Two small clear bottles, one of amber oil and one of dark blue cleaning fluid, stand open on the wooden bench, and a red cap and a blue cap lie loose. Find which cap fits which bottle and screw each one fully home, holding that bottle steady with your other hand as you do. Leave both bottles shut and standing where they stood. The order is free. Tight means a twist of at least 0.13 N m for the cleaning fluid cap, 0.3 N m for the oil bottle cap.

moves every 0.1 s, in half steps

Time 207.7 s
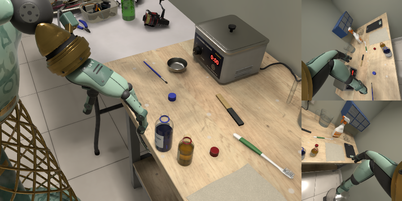C544 R486593335500600500594500467081t513490603i518589604m503590605e409543330 L495582431500600500406500533081t513510603i518411604m503411605e446572472

R496500499 L496500499
R496506499 L496504499
R496520499e507522502 L496518499e501518499
R496536499e507540502 L499536499e503536497
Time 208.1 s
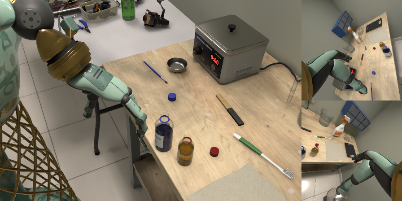C544 R486596335500600500594500467081t513490603i518589604m503590605e409544330 L495585431500600500406500533081t513510603i518411604m503411605e446574473

R499544499e507546502 L499544499e501544499
R499544499e507544502 L497544497e503542500
R496538499e506542500 L496536499e501538499
R496522499e504534499 L496522499e501526496
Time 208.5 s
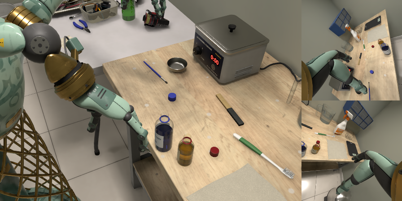C544 R486605335500600500594500467081t513490603i518589604m503590605e409554330 L495594431500600500406500533081t513510603i518411604m503411605e446584473

R496506499 L496506499
hold
hold
hold
hold
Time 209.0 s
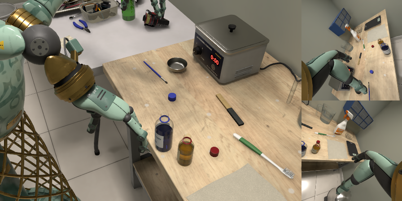C544 R486605335500600500594500467081t513490603i518589604m503590605e409555329 L495594431500600500406500533081t513510603i518411604m503411605e446585472

hold
hold
Li501500500m501500500
Li502500500
Lm502500500
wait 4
R501510501507502496500t500501500i500499500m500499500 L510512487497498500500t500498501i500504501m500501500
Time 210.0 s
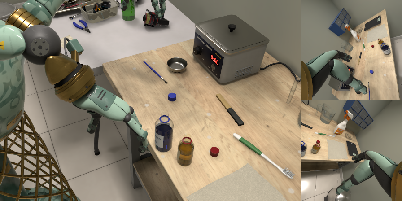C544 R486605335500600500594500467081t513490603i518589604m503590605e409555329 L495594431500600500406500533081t513510603i520411604m506411605e446585472

R508522506514504492500t500502501i500498501m500497500 L526528475493494501500t500489503i500508503m500506501
R515534510521506488500t500508502i500495501 L543542461487490501500t500495501i500504501m500505500
R521542513529508483500t500503501i500497501m500496500 L556554451484488501500t500495500i500504500m500504500
R522546514531510484500 L562558449483488500500m500504499
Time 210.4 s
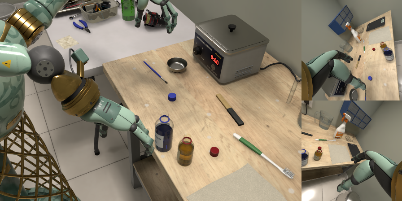C544 R490612338509598515593497463078t513495605i518585605m503586605e411557328 L504603422498600492404501526074t513503605i520418606m505416606e450585470

R521548513531510484500t500501500i500498500m500496500 L562558449483488500500t500494501i500502500m500504500
R520546514530508482500t500507501i500496501m500499500 L560558447482488501500t500498500i500501500
R521546516530508482500t500502500i500498500m500497500 L557560444482488501500t500494500i500502500m500503500
R521546516531508481500t500506501i500496501m500497500 L553560443483486500500t501482500i500509501m500509500
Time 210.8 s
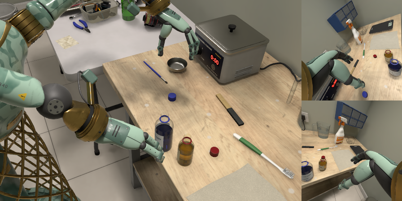C544 R496623342523590537589495455072t513498605i518582606m503583605e416559330 L519616410498598479402502517066t513499605i520420606m505420605e458587463

R521548516531508481500t500516501i500489501m500493500 L553560440483486500500t500498500i500503500m500505500
R522548514530510482500t500501499i500499499m500499500 L550558437482488501500t500501499i500502499m500504500
R524546516530510482500t500507500i500496500m500496500 L545558434482488501500t499503499i500500499m500504500
R522546517530508482500t500493499i500504499m500498500 L542560431482486501500i500503499
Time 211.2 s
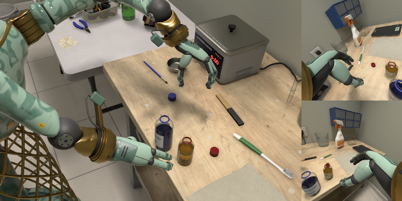C544 R503633347538575554585495448060t513505605i518577606m503579605e425566335 L530630396499594466400502507056t513494605i520425605m505426605e466590451

R522548517531508481500t500501500i500499500m500497500 L539560428483486500500t500496500i500505500m500505500
R522548517533510482500t501514499i500490500m500494500 L539558428482486498500i500506500
R521548516531510484500t500500499i500498499m500496500 L538558430483488500500t500492499m500504499
R521548519530508482500t500498499i500499499 L532562438484488501500t501479497i500510500m500510498
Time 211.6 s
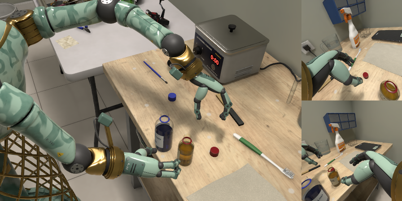C544 R509643351551554567581497441048t513512605i518571606m504573605e435578334 L540643380502589454400501497046t513490604i520431605m505431605e472598435

R521546519530508482500t499495499i500501499m500499500e534580495 L526564449486490500500t500499500i500502500m500502500
R517536514523506486500 L512556472t500492499i500506499m500506499
R508526511516504490500 L497544491t499507501i501500500m500499501
R500512506509504494500 L492522500499498499500m500499501
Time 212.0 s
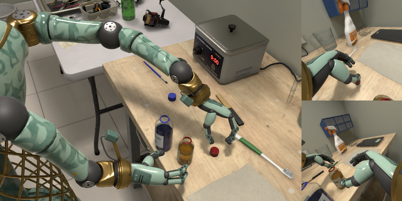C544 R514651354558537572578500437053t512507604i518572605m504573605e440592333 L545654373503586449400500493031t513481604i520436605m505437604e473609424

R497502500
hold
hold
L490498501
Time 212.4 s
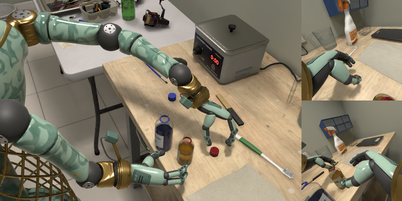C544 R514652355560534572577500436053t512507604i518572605m504573605e440593333 L545656373504586449400500493038t512486604i521435605m505435605e473609423

hold
hold
R494498500
hold
hold
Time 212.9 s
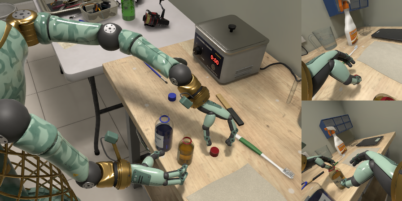C544 R514652355560535572577500436053t512507604i518572605m504573605e440593333 L545656373504586449400500493038t512486604i521435605m505435605e473609424

hold
L490514501
L489530503t501499500i499501500m500501500
L487538504
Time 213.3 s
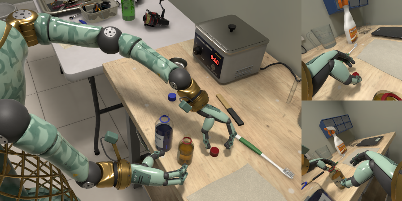C544 R514652355560535572577500436053t512507604i518572605m504573605e440593333 L545661373504586449400500493037t512486604i520436605m505436605e472612423

L487540504
L487528501
L489514500
L490504501
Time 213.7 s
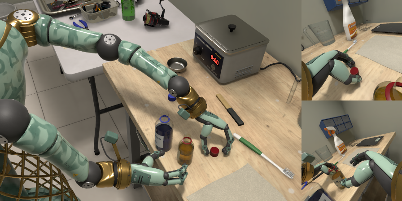C544 R514651355560535572577500436053t512507604i518572605m504573605e440593333 L545666374504586448400500493036t513485604i520436605m506437605e472616421

hold
hold
L489506500
L489508500t500496500i500502500m499502500
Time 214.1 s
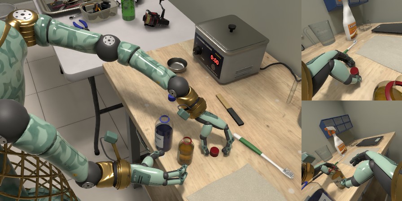C544 R513651355560535572577500436053t512507604i518572605m504573605e440593333 L545666374505586448400501493036t513485604i520436605m506437605e472616421

Lt500491499i500504500m499504500
Lt501488498i500506499m499506499
Lt501489498i500506499m499507499
Lt500492498i500505499m499508499
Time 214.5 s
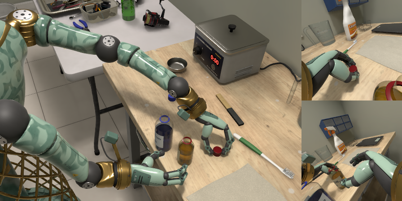C544 R514652355560535572577500436053t512507604i518572605m504573605e440593333 L545667374505586448400501492022t514474603i520442605m506438604e471617420

Lt500495499
L487504501t500496499i500504499m499507499
L487494501
L487482504t501495499m499507500
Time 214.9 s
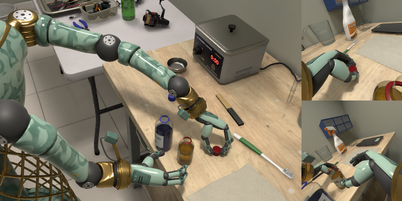C544 R514652354560535572577500436053t512507604i518572605m504573605e440593333 L545666374504586449400501493017t513473603i520444604m506442604e472616421

L481476527500502500500t500496499i500502500m500504500
L472476555t500497500i500501501
L466484572500502500500t500496499
L464494574500504500500t500494499i499502500m500504499
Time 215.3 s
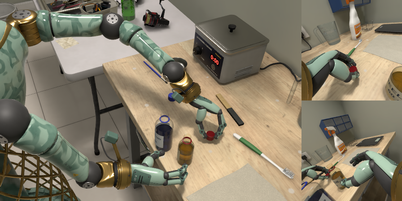C544 R514651355560535572577500436053t512507604i518572605m504573605e440593333 L541662386504586449400501494018t514474603i520445605m506442605e472609436

L465500573500506500500t500493498m500505499
L466500572t500492498i499503499
L468500573501504501500t500494498i500502499
L468502570501504501500i500503500
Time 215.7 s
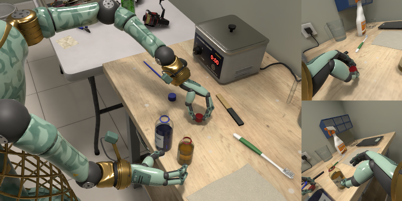C544 R514652355560535572577500436053t512507604i518572605m504573605e440593333 L535663403502586449400500498017t514473603i520445605m506442605e468607453

L472512555t500493498i500503499m500506498
L481522535500502500500t500494499i500503500m500505499
L488520517t499495499i500502500
L493514501t500496499i500501500m500504499
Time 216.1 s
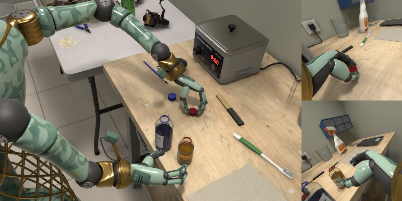C544 R514651355560535572577500436053t512507604i518572605m504573605e440593333 L533666410501585448400501499017t514474604i520446605m506443605e464608459

Lt500498499m500501499
Lt500500499i500499499m500499500
Lt500501500i500497500m500497501
Lt500503500i500496500m500496501
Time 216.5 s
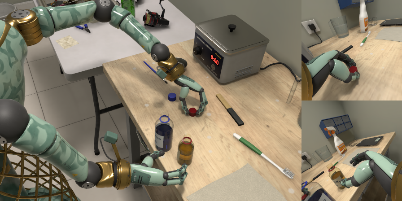C544 R513651355560535572577500436053t512507604i518572605m504573605e440593333 L532667410501586448400501499020t514476604i520444605m506442604e464609459

Lt500504500i500495500m500494501
Lt500507500i500494500m499492501
Lm499491501
Lt499505501m499491502
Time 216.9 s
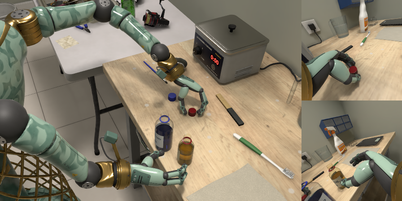C544 R513651355560535572577500436053t512507604i518572605m504573605e440593333 L532667410501586448400501499031t513482604i520438605m506439604e464609459

Lm499491502
L496504496504500501500i500499500m498491502
L494500494516500502500
L496494493528500503500t500501500m499491502e510484479
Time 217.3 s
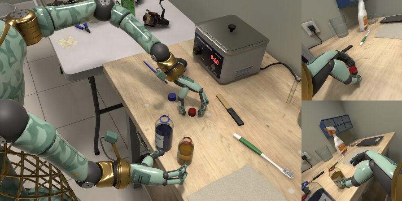C544 R514652355560535572577500436053t512507604i518572605m504573605e440593333 L532666410501589455400500499036t513485605i520437605m505434605e465607458

L497490494535500502500m499493502e513482476
R496498499 L496486493535500499500e515480472
L494484491535500499500i500499500m500503500e515484469
L493484493534500501500t500499500i500500501m501501499e516482462
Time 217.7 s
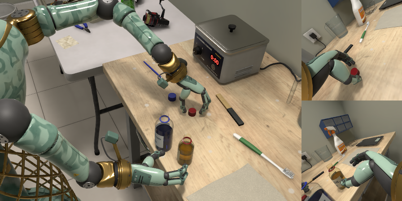C544 R514651355560535572577500436053t512507604i518572605m504573605e440593333 L532664410500598481400500499039t513485604i520437605m504430606e467603453

L494486494534500501500t500494499i500502500m501503499e515486461
L496486496534500501500t500499500i500500501e515490458
L496492496520500500500t500502500i500499500m500505500
L496496499506500500500m500504500
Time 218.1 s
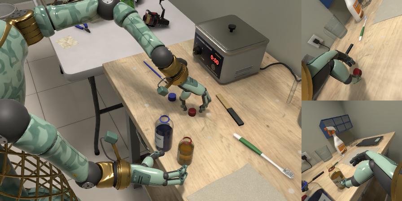C544 R514652354560535572577500436053t512507604i518572605m504573605e440593333 L532662410500600500400500499036t513483604i520437606m505433605e470600447

L496498501
hold
hold
hold
L494500497
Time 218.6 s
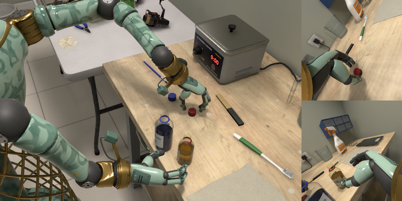C544 R514651355560535572577500436053t512507604i518572605m504573605e440593333 L532662410500600500400500499037t513485604i520436606m505435605e470600447

L492498497
hold
hold
hold
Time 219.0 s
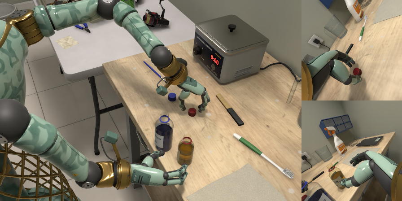C544 R514652355560535572577500436053t512507604i518572605m504573605e440593333 L532662410500600500400500499037t513485604i520436606m505435605e470599447

R504504510 L499512504t500499500i500501500m500501500
R514510520 L504526507t500499500m501500500
R522516531e508540509 L503526506t500495499i500503499m500502499
R528518540t500501500i500499500m500498500e507548504 L499518501t500499500i500501500m500502500
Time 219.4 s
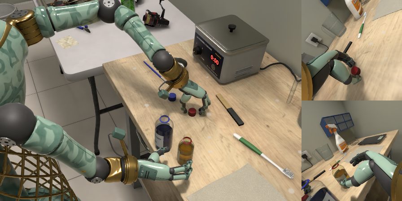C544 R518654360560535572577500436053t512507604i518572605m504573605e441597335 L533667411500600500400500499033t513483604i520438605m505437605e470602446

R526516536e507552504 L494508500t500494499i500503499m500503499
R519512529m499500500e504544507 Lt501489498i499506499m500506499
R512510519t500501500i500499500m500499500 Lt500501500i500499500m500500501
R505506511t500505500i500495500m500496500 L496500499t500500501i500501501m500502501
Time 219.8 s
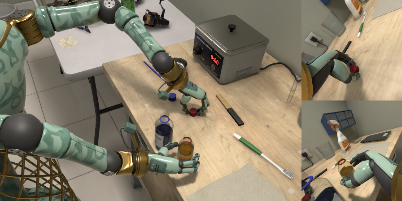C544 R523657366560535572577500436051t512508604i518571605m503571605e442605337 L533667411500600500400500499023t513477603i520441604m505441604e470602446

Ri500494500m500495500 Lt499500502i500502501m500503501
Rt500505500m500495500 Lt500498501m500504501
Rt500504500i500495500m500495500 Lt500496500i500505500m500505500
Rt500504500i500495500m500495500 Lt500494500i500505500m500506500
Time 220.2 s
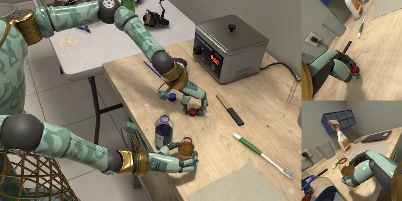C544 R523657366560535572577500436039t513513604i518564605m503565605e442606337 L533667411500600500400500499021t513478605i520444605m505445605e470602446

Rt500504500m500495500 Li500505500m500506500
Rt500499500i500501500m500495500 Lt500499500i500506500m500501500
Rt500504500i500498500m500499500 Lt501492498i500503499m500503498
Rt501512498i500493499m500498499 Lt501484495i499506498m500506497
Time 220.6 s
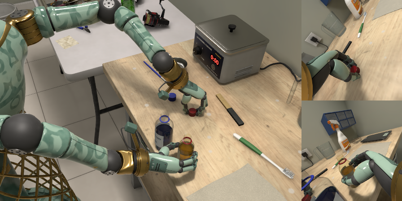C544 R523657366560535572577500436037t513513605i518563605m503562606e442606337 L533667411500600500400500499018t513477605i520447606m505447605e470602446

Rt502520496i500488498m500496498 Lt502478492i499508497m500509496
R497496500t501520496m500494498 L496498499
R499486499t501520496i499487497m500492498 L496480499i498510497m499510496
R493476496t501519496 L494456500501498499500
